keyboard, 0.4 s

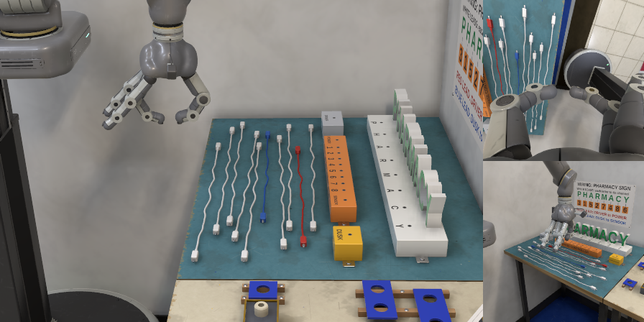R -164 617 1462, -5 100 0, -99 -5 -10, 20, tips 0 -23 158, 30 122 160, 0 21 160, -30 125 157. Base. Camera 1660, -1 44 90, 100 3 0

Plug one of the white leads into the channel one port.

> f33
